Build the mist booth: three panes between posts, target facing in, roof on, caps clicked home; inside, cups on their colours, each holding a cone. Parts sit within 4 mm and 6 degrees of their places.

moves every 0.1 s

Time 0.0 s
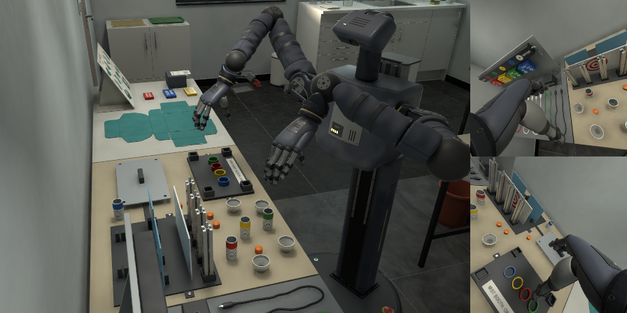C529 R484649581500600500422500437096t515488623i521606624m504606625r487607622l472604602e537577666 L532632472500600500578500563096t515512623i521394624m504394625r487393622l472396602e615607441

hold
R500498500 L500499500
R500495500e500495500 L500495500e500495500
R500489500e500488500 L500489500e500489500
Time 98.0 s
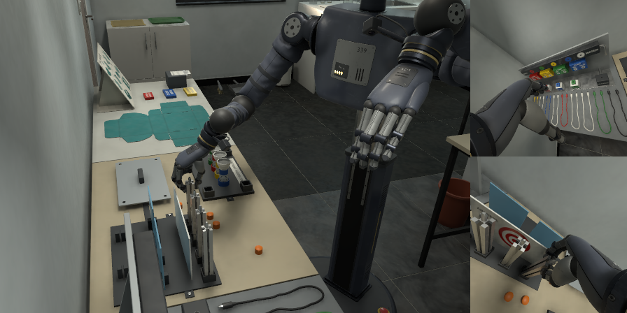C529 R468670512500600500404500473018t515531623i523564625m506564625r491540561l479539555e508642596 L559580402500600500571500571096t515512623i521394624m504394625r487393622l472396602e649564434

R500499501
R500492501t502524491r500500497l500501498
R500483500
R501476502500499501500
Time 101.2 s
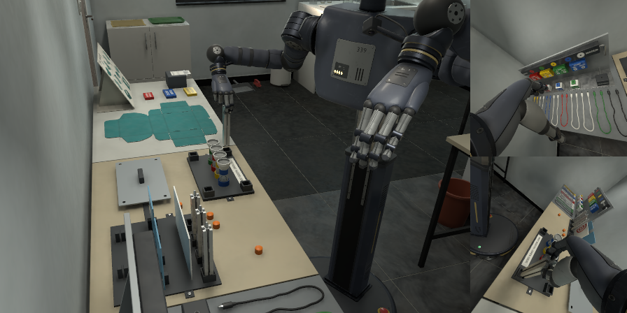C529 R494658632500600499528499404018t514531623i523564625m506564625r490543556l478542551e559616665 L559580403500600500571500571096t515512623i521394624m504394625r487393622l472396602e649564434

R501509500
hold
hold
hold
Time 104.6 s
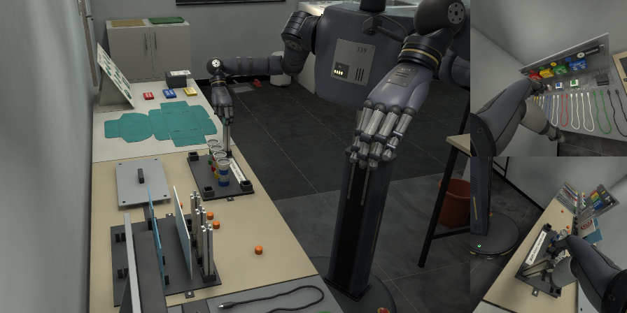C529 R494670631501600499527499404026t514527624i523568625m506568625r490543556l478542551e560620662 L559580403500600500571500571096t515512623i521394624m504394625r487393622l472396602e649564434

Ri500501500m500501500r500498506l501498505
Rr500499505l500498504
Rt501499501r500500503l501498506
Rr500500502
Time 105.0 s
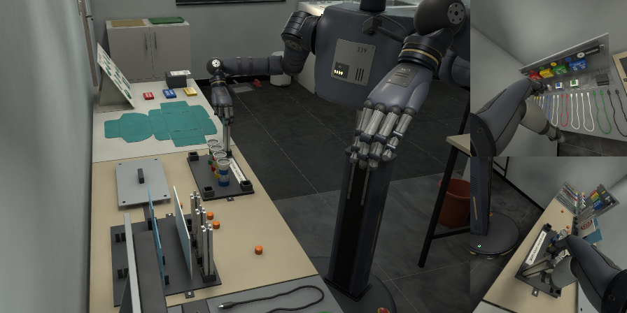C529 R494670631501600499527499404029t514524624i523568625m506569625r490541561l478539556e560620662 L559580403500600500571500571096t515512623i521394624m504394625r487393622l472396602e649564434

Ri500501500r500500502l501500504
R500498500t500497500i500504501m500504501r500500502l500500502
R500491500r500500502
R500483500m500503500r500500502
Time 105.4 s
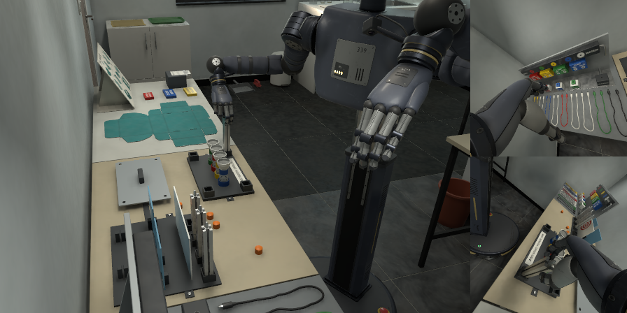C529 R494667631501600499527499404035t515522624i523572626m506572626r490541564l478539559e560620663 L559580403500600500571500571096t515512623i521394624m504394625r487393622l472396602e649564434

R500472500i500501500r500500502
R500465498
R499470487
R496479473
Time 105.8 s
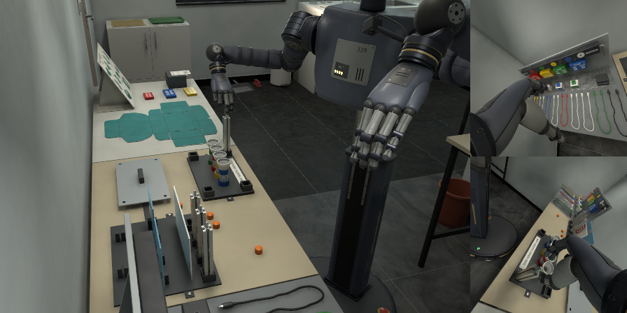C529 R493654627501600499527499404036t515522624i523572626m506572625r490541566l478539559e558617665 L560580403500600500571500571096t515512623i521394624m504394625r487393622l472396602e649564434

R493485459e482500500
R492489450e477502499
R491492447
R491494447
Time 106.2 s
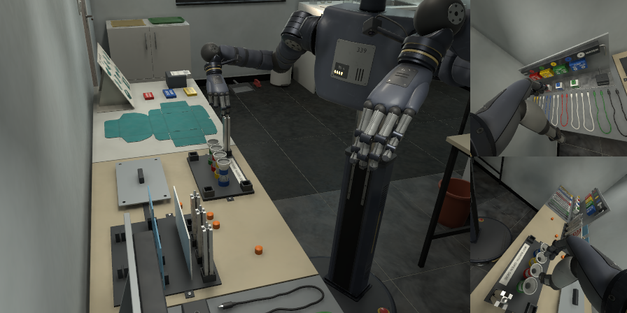C529 R490649606501600500527499404036t515522624i523573626m506572625r490541566l478539559e548618664 L559580402500600500571500571096t515512623i521394624m504394625r487393622l472396602e649564434

R492496446
R492497446
R491497446499500501500
R491498446
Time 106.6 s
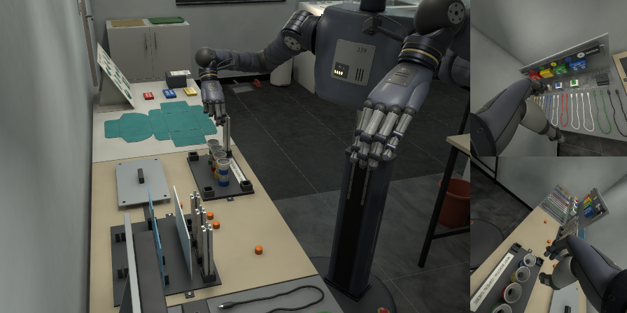C529 R487648582501600500527499404036t515522624i523573626m506572625r490541566l478539559e531618660 L559580403500600500571500571096t515512623i521394624m504394625r487393622l472396602e649564434

R491499446
R491499445
R491500445
R491500446
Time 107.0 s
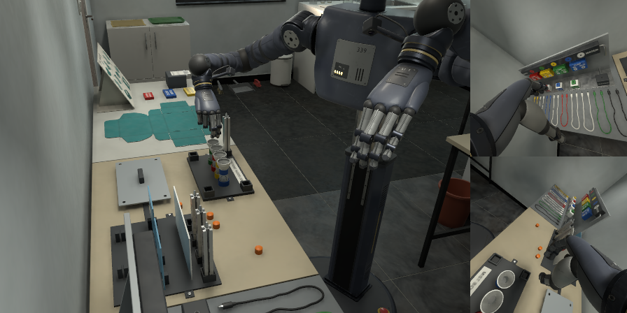C529 R483648558501600500528500404036t515522624i523573626m506572625r490541566l478539559e511614651 L559580403500600500571500571096t515512623i521394624m504394625r487393622l472396602e649564434

R490501447
R490502448e471515455
R491503447e479525448
R492503445e482524444
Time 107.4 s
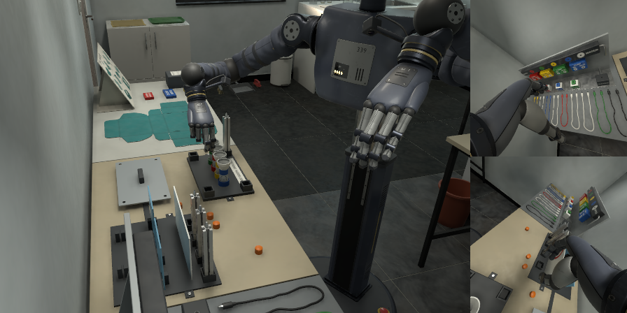C529 R479649535501600500527499404036t515522624i523573626m506572625r490541566l478539559e497619633 L559580403500600500571500571096t515512623i521394624m504394625r487393622l472396602e649564434

R491503445500499501500e485520443
R491504446
R492506446
R492507447
